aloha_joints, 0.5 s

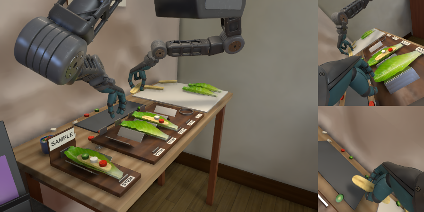R joints -1 38 -41 115 7 -55 34, 405 -139 102, 1 0 -100, 94 33 1, 26, tips 15 27 124, 23 68 126, 6 67 125, -10 41 59. L joints -12 54 -38 123 54 -46 -41, 250 145 95, 0 0 -100, -19 98 0, 30, tips 15 -24 125, 24 -69 126, 7 -70 126, -10 -40 66. Torso joints 582. Base. Camera -430 745 479, 57 -73 -37, -78 -62 2
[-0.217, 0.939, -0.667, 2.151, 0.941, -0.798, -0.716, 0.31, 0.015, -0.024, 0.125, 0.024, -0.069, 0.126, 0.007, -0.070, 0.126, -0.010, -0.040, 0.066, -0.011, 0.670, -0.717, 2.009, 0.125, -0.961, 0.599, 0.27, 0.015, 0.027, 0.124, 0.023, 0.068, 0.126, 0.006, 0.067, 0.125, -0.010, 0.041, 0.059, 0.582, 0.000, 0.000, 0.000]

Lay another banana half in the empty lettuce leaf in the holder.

[-0.138, 1.022, -0.642, 2.061, 1.201, -0.796, -0.924, 0.31, 0.015, -0.024, 0.125, 0.024, -0.069, 0.126, 0.007, -0.069, 0.126, -0.010, -0.040, 0.066, 0.038, 0.722, -0.889, 2.070, 0.253, -0.875, 0.342, 0.12, 0.015, 0.032, 0.123, 0.023, 0.065, 0.125, 0.006, 0.065, 0.125, -0.010, 0.041, 0.059, 0.582, 0.000, 0.000, 0.000]
